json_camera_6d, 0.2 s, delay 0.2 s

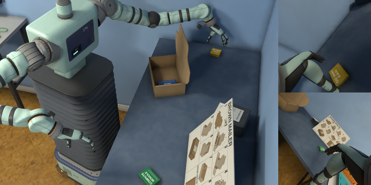R -231 211 1254, 22 71 67, 97 -7 -24, 81, tips 13 -10 103, 18 89 104, 3 90 105. L 446 -288 1820, 4 71 70, -91 -26 32, 81, tips 13 10 103, 17 -87 105, 4 -90 105. Base. Camera 1173, -4 -71 -70
{"right": {"position": [-0.231, 0.211, 1.254], "rotation": [0.120, -0.702, 0.702, 0.968, -0.074, -0.240], "gripper": 0.081, "thumb": [0.013, -0.010, 0.103], "index": [0.018, 0.089, 0.104], "middle": [0.003, 0.090, 0.105]}, "left": {"position": [0.446, -0.288, 1.820], "rotation": [-0.413, 0.648, -0.640, -0.910, -0.263, 0.321], "gripper": 0.081, "thumb": [0.013, 0.010, 0.103], "index": [0.017, -0.087, 0.105], "middle": [0.004, -0.090, 0.105]}, "base": [0.000, 0.000, 0.000]}

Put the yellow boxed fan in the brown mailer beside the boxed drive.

{"right": {"position": [-0.231, 0.210, 1.254], "rotation": [0.120, -0.702, 0.702, 0.968, -0.075, -0.240], "gripper": 0.081, "thumb": [0.012, -0.011, 0.103], "index": [0.018, 0.089, 0.105], "middle": [0.003, 0.090, 0.105]}, "left": {"position": [0.450, -0.268, 1.838], "rotation": [-0.412, 0.654, -0.634, -0.910, -0.260, 0.323], "gripper": 0.081, "thumb": [0.013, 0.011, 0.104], "index": [0.017, -0.089, 0.105], "middle": [0.004, -0.090, 0.105]}, "base": [0.000, 0.000, 0.000]}
